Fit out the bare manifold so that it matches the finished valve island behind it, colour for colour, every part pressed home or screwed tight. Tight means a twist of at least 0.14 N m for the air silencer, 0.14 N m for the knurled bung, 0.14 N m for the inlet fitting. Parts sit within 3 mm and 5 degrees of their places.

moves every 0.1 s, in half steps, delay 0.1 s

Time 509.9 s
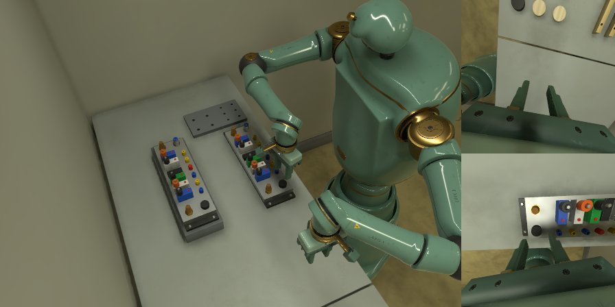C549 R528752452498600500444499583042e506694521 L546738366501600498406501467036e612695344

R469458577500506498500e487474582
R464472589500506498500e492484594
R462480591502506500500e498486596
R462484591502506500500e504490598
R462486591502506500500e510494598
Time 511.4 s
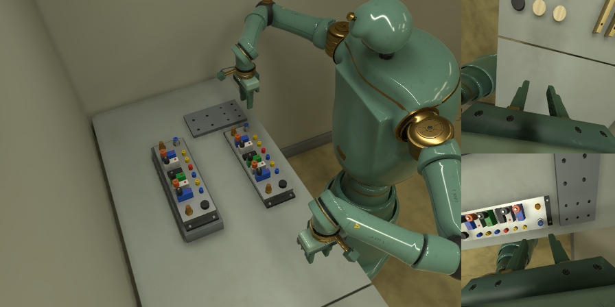C549 R499737519499600500456500590042e522687587 L546738366501600498406501467036e612695344

R467488581502506500500
R471488569
R476488555502504500500
R480490543
R487492533
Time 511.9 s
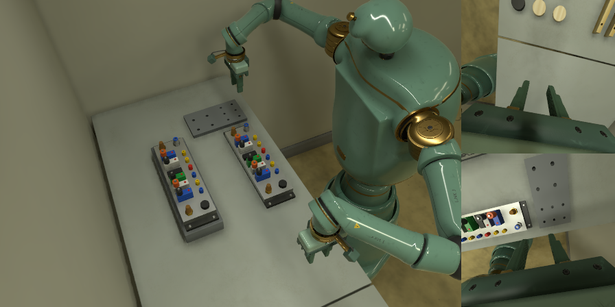C549 R491734538499600500460499592042e532687597 L547738366501600498406501467036e612695344

R491494524500502502500
R496496512
hold
hold
hold
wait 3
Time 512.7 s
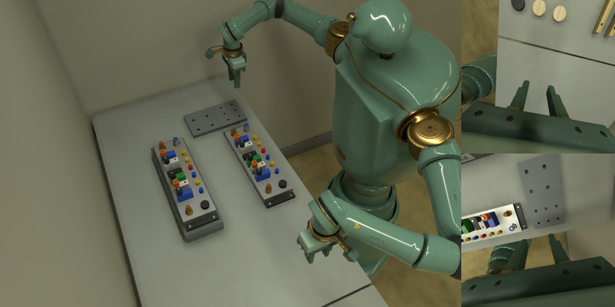C549 R489733542499600500461499592042e534687599 L546738366501600498406501467036e612695344

hold
R504502494500500500484
R508506488
R513512481
R515518473
R522524461
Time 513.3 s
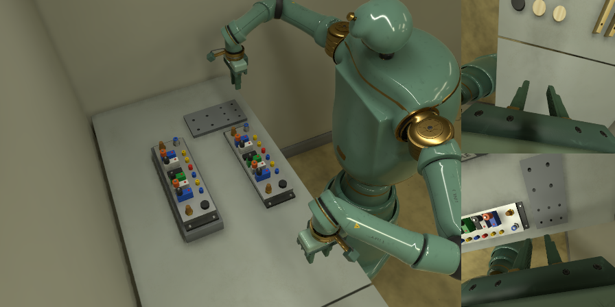C549 R491735539499600500461499592026e533687598 L546738366501600498406501467036e612695344

R526530451
R532538441
R535542431
R535544425
R537546423
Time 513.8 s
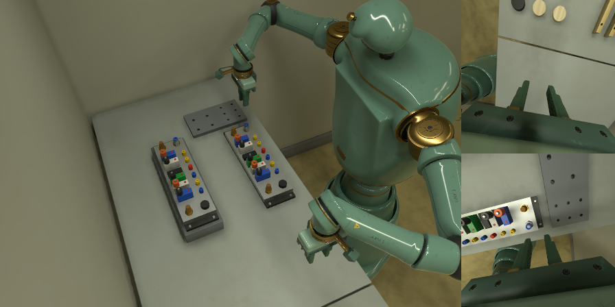C549 R499746522499600501461499592026e524691590 L546738366501600498406501467036e612695344

R535548429
R535548437
R528548451
R522548463
R511544480
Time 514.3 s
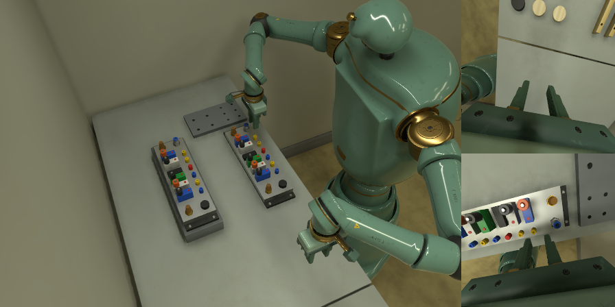C549 R506757508499600501461499592026e517696580 L546738366501600498406501467036e612695344

R504538494
R500528500500500500500
R500518502
R500508500
hold
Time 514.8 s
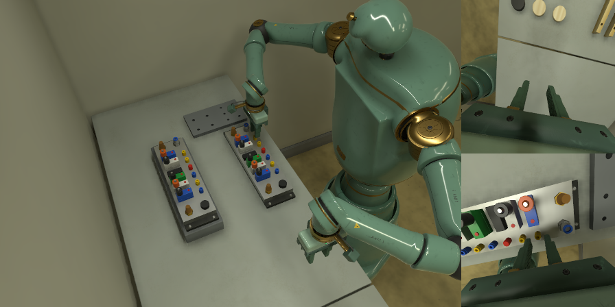C549 R507765506499600501461499592026e516702577 L546738366501600498406501467036e612695344

R502500500
hold
R500500502
R498504502
R498510500
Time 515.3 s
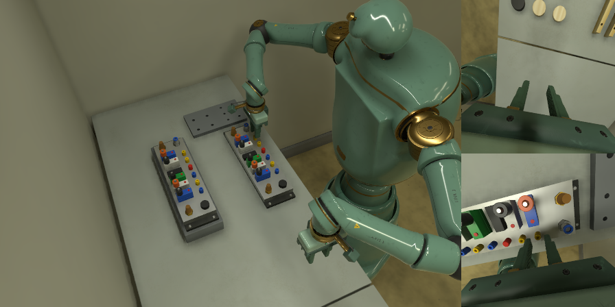C549 R507766506499600501461499592026e517702577 L546738366501600498406501467036e612695344

R500514500
R500516500
R500518500
R500516498
R502514498
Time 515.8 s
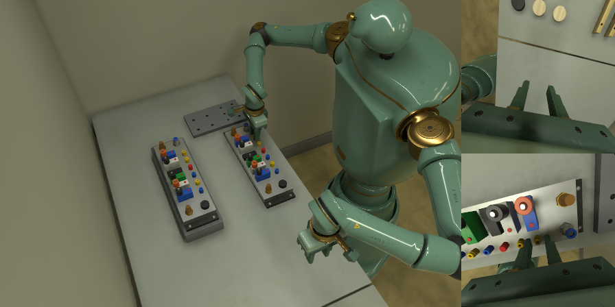C549 R507770506499600501461499592026e517704577 L546738366501600498406501467036e612695344

R502512500
hold
hold
hold
R500500500500500500474
hold
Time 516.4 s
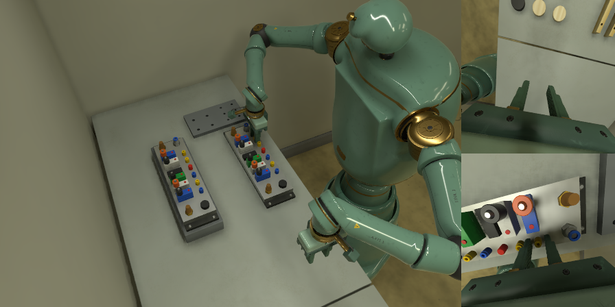C549 R507772506499600501461499592026e517705577 L546738366501600498406501467036e612695344

hold
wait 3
R502496500
R502494502
R500492502
R500492500
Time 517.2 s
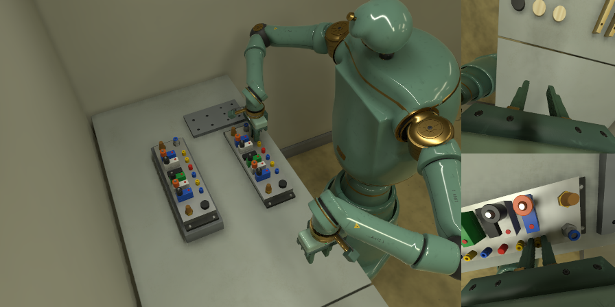C549 R507772506499600501461499592014e517705577 L546738366501600498406501467036e612695344

R502490500
R502488500
R500490502
R500492500
hold
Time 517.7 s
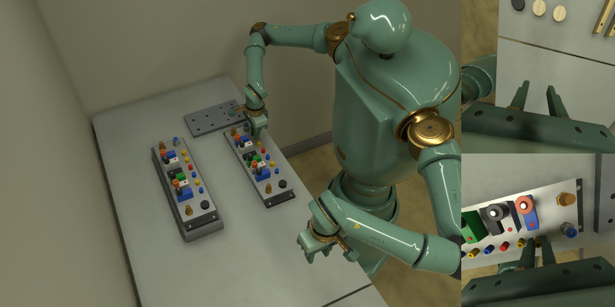C549 R507769506499600501461499592014e517704577 L546738366501600498406501467036e612695344

R502496500
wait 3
R500500500
hold
R500502498
R498502498
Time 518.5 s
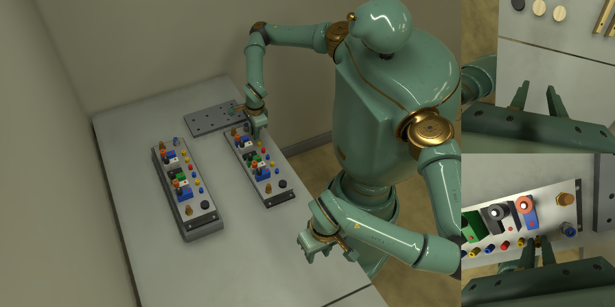C549 R507769506499600501461499592014e517704577 L546738366501600498406501467036e612695344

hold
R500502500
R502502500
R502504500
R502504500
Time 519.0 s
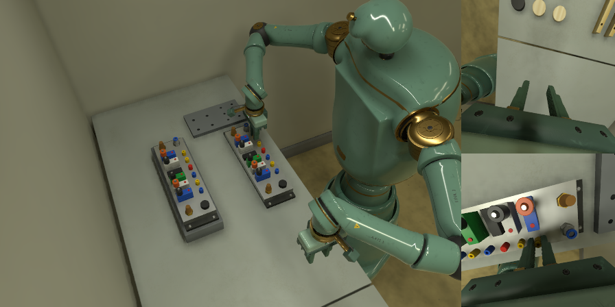C549 R507769506499600501461499592014e517704577 L546738366501600498406501467036e612695344

hold
R500504502
hold
R500506500
R500504500
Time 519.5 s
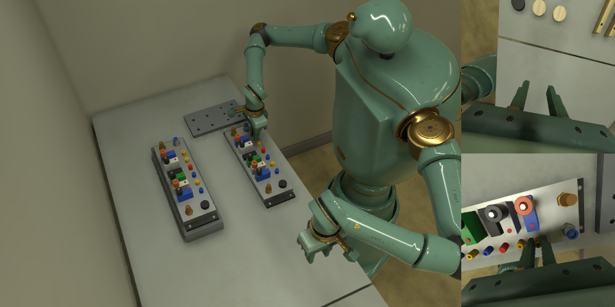C549 R507771506499600501461499592014e517705577 L547738366501600498406501467036e612695344

R500502500
hold
hold
R500502500e504508500
hold
R500504500
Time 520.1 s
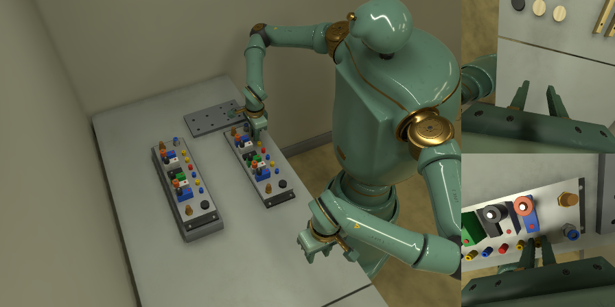C549 R507771506499600501461499592014e517706577 L546737366501600498406501467036e612695344

R500504500
R500504500
R500504500
R500506500
R500508500
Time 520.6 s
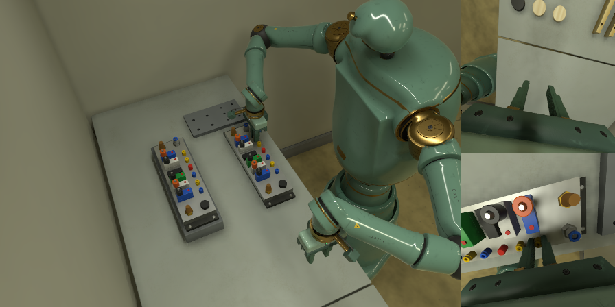C549 R507772506499600501461499592014e517706576 L547738366501600498406501467036e612695344

hold
R500510498
hold
R500512500
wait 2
R500508500
R500506500
R500502500
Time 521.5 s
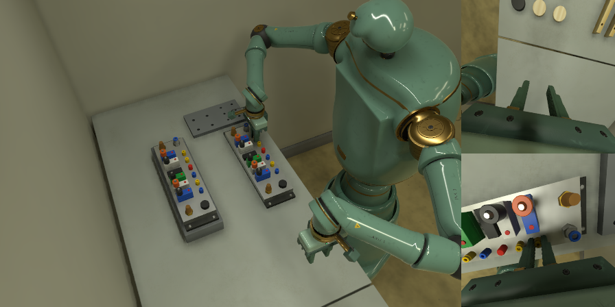C549 R507772506499600501461499592014e517706576 L547738366501600498406501467036e612695344

R500500500
R500498498
hold
hold
R500498500
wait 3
R500500500
hold
R500502500
hold
hold
R500502500500500500514
R500502500500500500512
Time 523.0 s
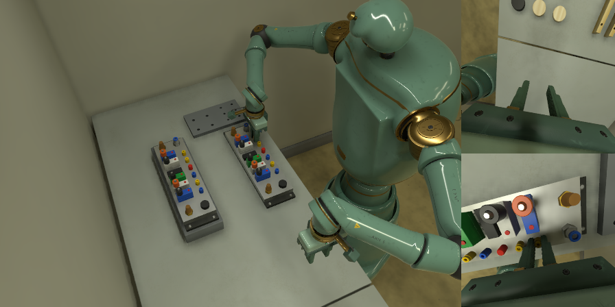C549 R507772506499600501461499592014e517706577 L547738366501600498406501467036e612695344

hold
hold
hold
hold
R500494500
R500486500
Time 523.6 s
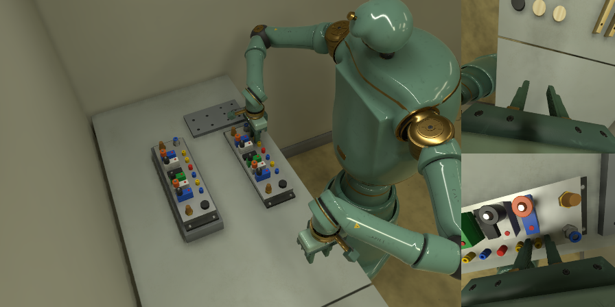C549 R507773506499600501461499592026e517706576 L546738366501600498406501467036e612695344

R500474500
R502462500
R502452502
R500442502
R493434514
